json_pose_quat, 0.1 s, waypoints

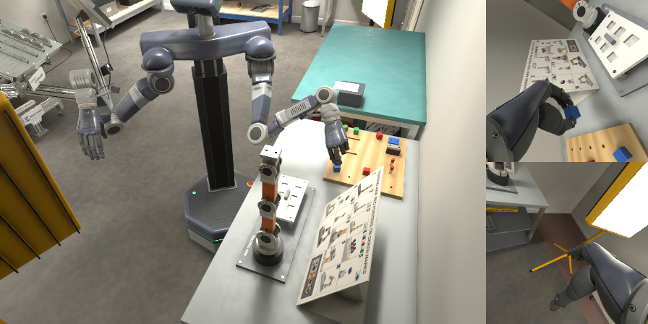R 348 -438 258, 0 0 -100, 100 0 0, 96, tips 15 -12 123, 21 106 124, 4 106 125, -13 107 122, -28 104 102. L 507 409 170, 20 35 -92, -93 37 -6, 21, tips 15 -27 125, 24 -63 126, 7 -64 125, -10 -43 56, -22 -42 51. Base. Camera 1328 -74 972, -73 11 -67, 18 98 -3
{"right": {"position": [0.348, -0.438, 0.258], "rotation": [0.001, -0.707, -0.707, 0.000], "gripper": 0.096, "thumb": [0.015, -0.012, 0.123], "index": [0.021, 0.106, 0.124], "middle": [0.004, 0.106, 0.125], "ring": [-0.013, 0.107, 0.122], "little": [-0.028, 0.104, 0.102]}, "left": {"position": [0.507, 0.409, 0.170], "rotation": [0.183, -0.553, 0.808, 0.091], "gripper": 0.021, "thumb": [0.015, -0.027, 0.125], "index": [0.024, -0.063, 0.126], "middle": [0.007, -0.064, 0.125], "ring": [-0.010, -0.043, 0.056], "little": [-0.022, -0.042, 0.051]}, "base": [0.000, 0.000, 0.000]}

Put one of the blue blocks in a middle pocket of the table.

{"left": {"position": [0.522, 0.334, 0.175], "rotation": [0.178, -0.558, 0.806, 0.092], "gripper": 0.007, "thumb": [0.016, -0.039, 0.122], "index": [0.023, -0.056, 0.124], "middle": [0.006, -0.059, 0.124], "ring": [-0.011, -0.044, 0.055], "little": [-0.021, -0.041, 0.051]}}
